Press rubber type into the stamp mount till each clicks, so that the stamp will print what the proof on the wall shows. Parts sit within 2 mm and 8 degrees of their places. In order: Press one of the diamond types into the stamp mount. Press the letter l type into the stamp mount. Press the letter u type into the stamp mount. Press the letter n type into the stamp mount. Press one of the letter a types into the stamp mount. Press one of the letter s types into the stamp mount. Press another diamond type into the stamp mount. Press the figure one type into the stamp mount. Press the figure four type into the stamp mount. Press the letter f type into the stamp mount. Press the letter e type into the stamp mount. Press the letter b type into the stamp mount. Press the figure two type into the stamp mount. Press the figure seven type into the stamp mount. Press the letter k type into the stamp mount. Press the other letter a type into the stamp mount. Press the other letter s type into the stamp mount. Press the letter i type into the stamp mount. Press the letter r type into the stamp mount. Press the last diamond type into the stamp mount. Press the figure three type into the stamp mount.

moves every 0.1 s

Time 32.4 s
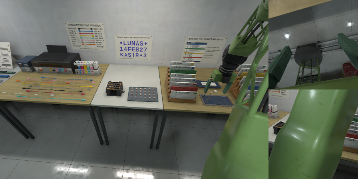C540 R624634400500600500600500494104e588488328

hold
B500503500
B500512500
B500524500
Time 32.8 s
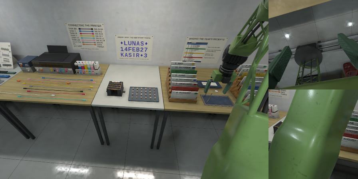C540 R624634400500600500600500494104e589488328

B500536500
B501546500
B501553499
B500558499
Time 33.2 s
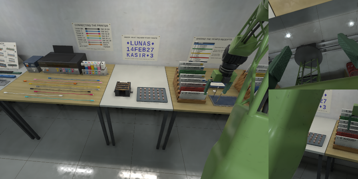C540 R624634400500600500600500494104e588488328

B500561499
B501562500
B501560500
B500555500
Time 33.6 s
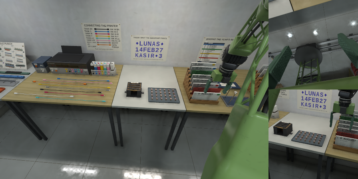C540 R624634400500600500600500494104e591488328

B500547499
B500538499
B500528500
B500516500
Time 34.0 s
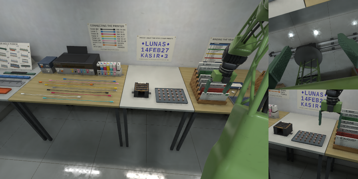C540 R624634400500600500600500494104e589488328

hold
hold
hold
hold
hold
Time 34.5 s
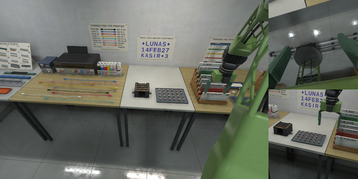C540 R624634400500600500600500494104e588488328

R499500504500492500500
R497500508500484500500
R495499516500481500500
R493499522500480500500
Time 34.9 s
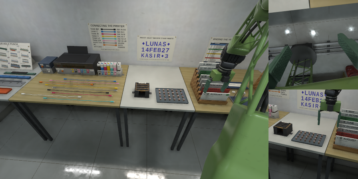C540 R623634403500600500599500512104e587489330

R491500528500480500500
R489501532500481500500
R489505533500481500500
R489509532500481500500
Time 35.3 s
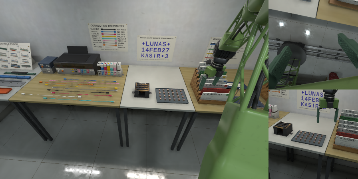C540 R619634416500600500591500540104e586493338

R491517528500481500500
R492523524501480500500
R493527523501480500500
R493526523500481500500
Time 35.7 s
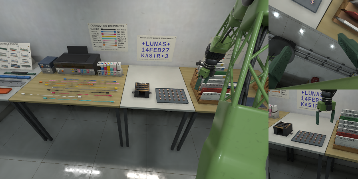C540 R615643427500600500576500565104e586500349

R492523526500481500500
R490520528500481500500
R490517529501481500500
R490516530501481500500
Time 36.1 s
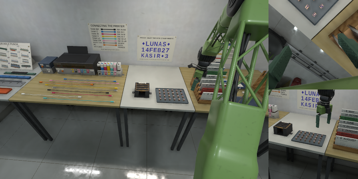C540 R611651437500600499557500582104e585508361

R490514531500481500500
R490514530500481500500
R491513526501481500500
R493510522501480500500
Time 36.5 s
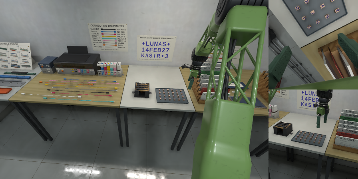C540 R607658451500600500528500596104e583516370

R495507516500480500500
R497504509500482500500
R499500504501489500500
hold
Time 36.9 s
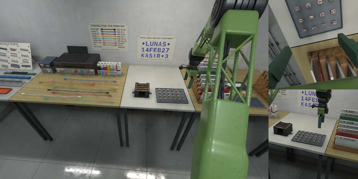C540 R605660456500600500504500600104e583519373

hold
hold
R493503503500500500460
R484507507500500500460
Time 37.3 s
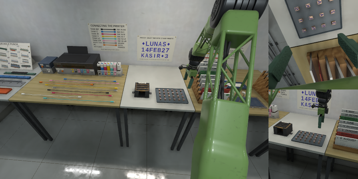C540 R605660456500600500504500600104e582519374

R471513514500500500460
R462517518500501500460
R457520520499501500460
R456520521500500500463
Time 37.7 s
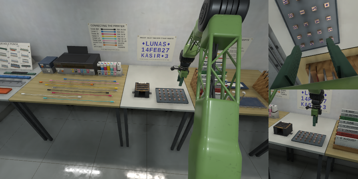C540 R590667463500600500505500600047e574524381

R456522521
R456523521
R457524520
R458525520
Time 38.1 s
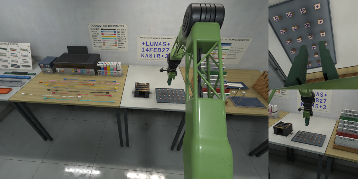C540 R571677472500600500504500600024e563533389

R461527518500501500500
R465528517
R476525511
R488518506
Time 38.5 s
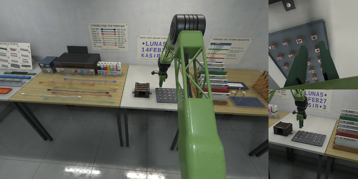C540 R557688478501600499505500600024e554543397

R496509502
hold
hold
hold
hold
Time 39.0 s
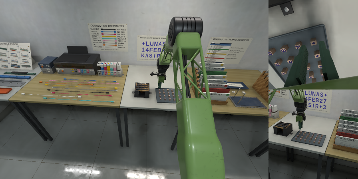C540 R555690479500600500505500600024e553544398

hold
R501500500
hold
R501500500
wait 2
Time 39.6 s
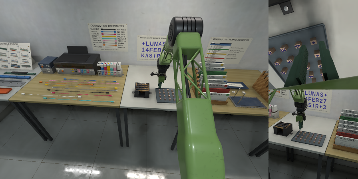C540 R556690479500600500505500600024e554544398

R500512500
R500523499
R500526500
R500518500
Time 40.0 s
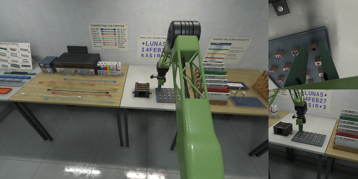C540 R556698479500600500505500600024e554549401

R499510500
hold
R500500500
hold
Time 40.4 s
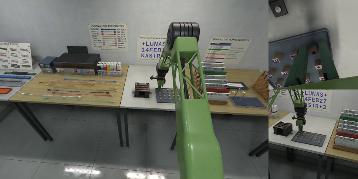C540 R556700479500600500505500600024e554550402

hold
hold
R500500500500500500476
hold
hold
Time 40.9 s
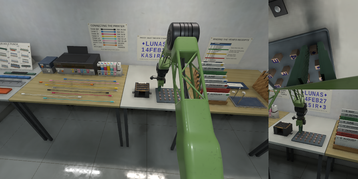C540 R556700479500600500505500600013e554551402

hold
hold
hold
R500495500
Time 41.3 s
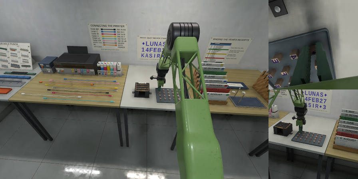C540 R556700479500600500505500600013e554551402

R500487500
R499474500
R498461500
R490453500
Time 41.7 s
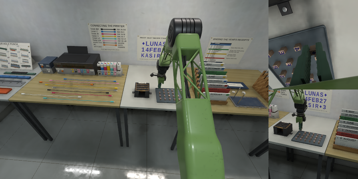C540 R555690479500600500505500600013e553544398

R477454500
R464463501
R456471501
R453481502
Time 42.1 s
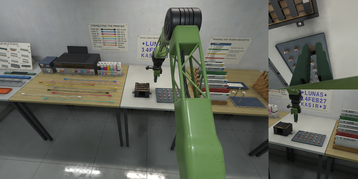C540 R542674479501600500505500600013e545535391

R451492502
R460502502
R476510501
R490511500
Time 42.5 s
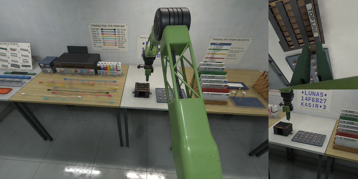C540 R526673479501600500505500600013e535536391

hold
R499501500
hold
hold
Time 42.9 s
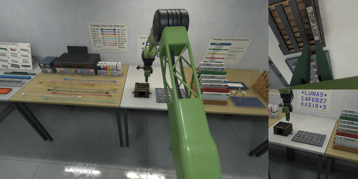C540 R525675479500600500505500600013e534536392

hold
R500504497
R500508495
R500510497
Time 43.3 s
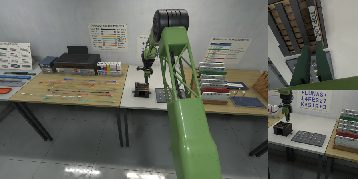C540 R525677478500600500505500600013e534537392

R500510499
R500511500
R500511500
R500510500
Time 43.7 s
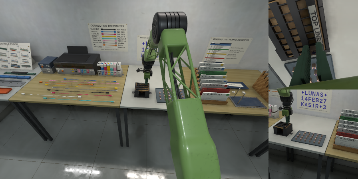C540 R525681478500600500505500600013e534539394

R500509500
R500507500
hold
R500504500
R500502500
hold
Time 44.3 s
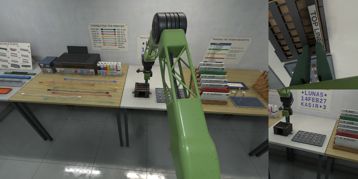C540 R525682478500600500505500600013e534540394

hold
R500502500500500500510
R500502500500500500504
hold
hold
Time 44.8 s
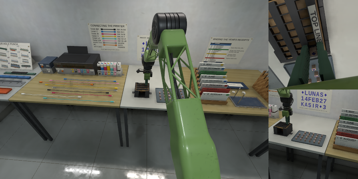C540 R525683478500600500505500600017e534540394

R500495500
R500487500
R507479498
R519472494
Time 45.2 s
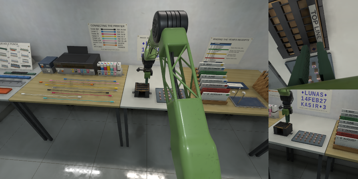C540 R526678478501600500505500600017e535537392

R532476490
R543489486
R548502485
R550508484
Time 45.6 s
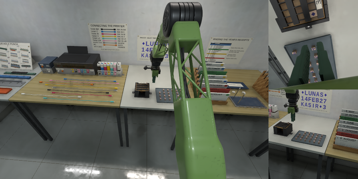C540 R542672472500600500505500600017e545530388

R550511484
R549514485
R548515485
R548516485500500500500
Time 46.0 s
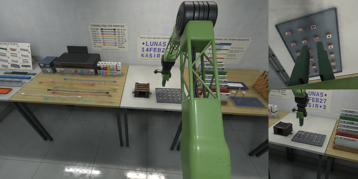C540 R563678466500600500505500600017e558530387

R548518484
R547520485
R545521485
R543522487
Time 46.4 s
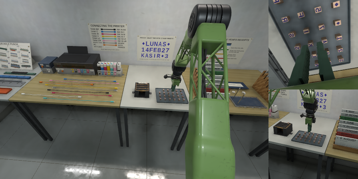C540 R583686460500600500505500600017e572533388

R535520489
R523515492
R512510496
hold
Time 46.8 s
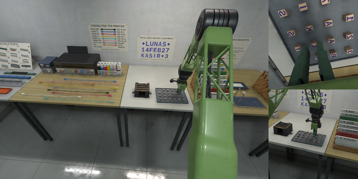C540 R594692457500600500505500600017e580536390

hold
hold
hold
R499509500500500500508
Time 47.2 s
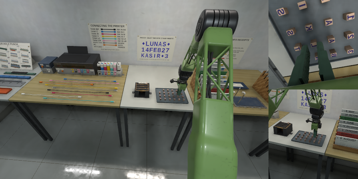C540 R595693457500600500505500600017e580536390

R499517500
R499520501
R500514501
R500508500
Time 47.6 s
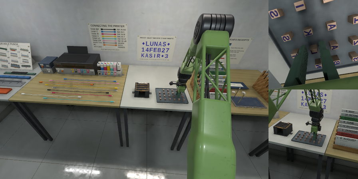C540 R594699457500600500505500600025e580541393

hold
hold
hold
R500500500500500500475
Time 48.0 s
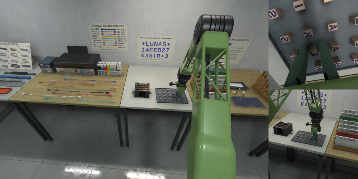C540 R594701457500600500505500600025e580542393

hold
hold
hold
hold
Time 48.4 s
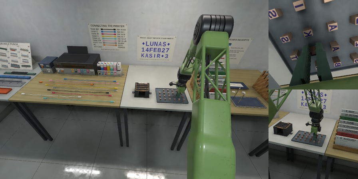C540 R594701457500600500505500600013e580542393

hold
R500498500
R500491500
R498483501
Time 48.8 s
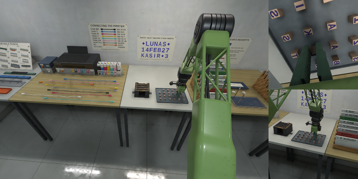C540 R594698457500600500505500600013e580540392

R485475505
R470471509
R459471512
R455475514500501500500
